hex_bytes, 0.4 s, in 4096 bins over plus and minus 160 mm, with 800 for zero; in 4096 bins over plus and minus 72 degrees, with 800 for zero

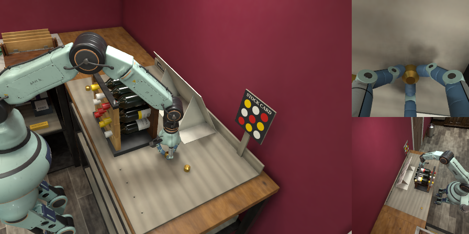R 55 839 730, 0 100 0, -19 0 98, 20, tips 0 -17 146, 15 10 145, -16 9 146. Base. Camera 868, 7 65 76, 99 -11 0

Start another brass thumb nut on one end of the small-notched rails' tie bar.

8147FF6B37FF80A7F1F73800800800800800800800800800800800800
